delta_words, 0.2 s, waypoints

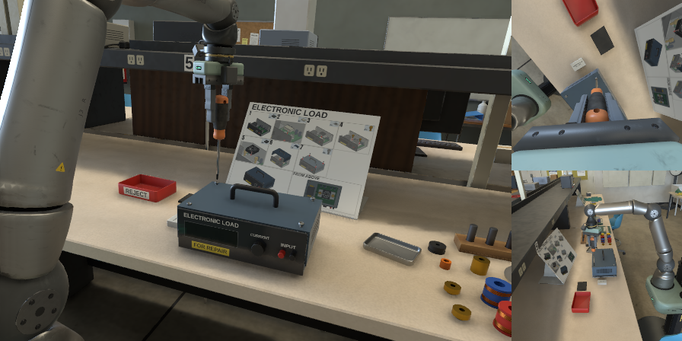R -81 121 786, 0 100 0, 70 0 71, 31. Base. Camera 388, 2 30 95, 100 -6 0

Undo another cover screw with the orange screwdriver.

R right 1 up 1 cw 29 close 10 B500500500
